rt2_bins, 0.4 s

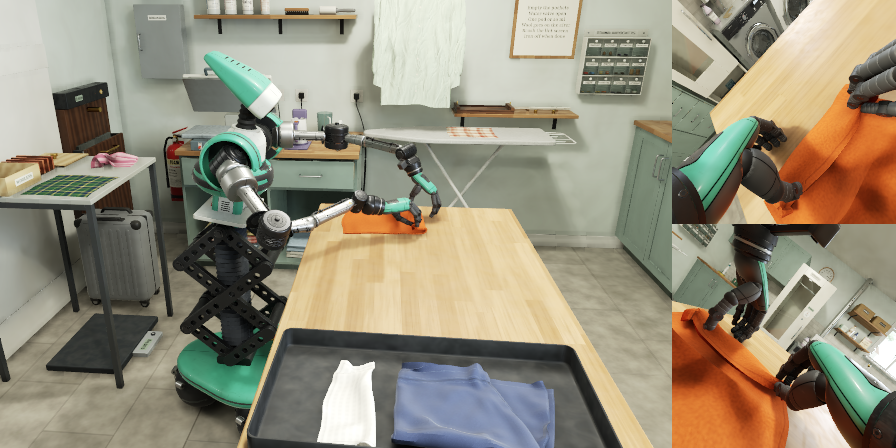R 653 -91 179, 58 17 -80, 76 24 60, 1, tips 17 41 123, 20 57 126, 4 56 126, -13 51 121, -28 53 109. L 683 47 175, -16 -3 -99, -95 26 15, 65, tips 15 -7 124, 21 -87 125, 4 -86 125, -12 -87 122, -27 -89 109. Base. Camera 605 -1904 879, -11 92 -37, 99 12 0

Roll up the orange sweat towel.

0 128 128 128 128 128 128 255 128 128 128 128 128 128 128 128 128 128 128 128 128 128 128 124 129 123 128 128 128 114 128 124 128 128 134 128 128 132 128 128 133 128 128 133 129 128 128 128
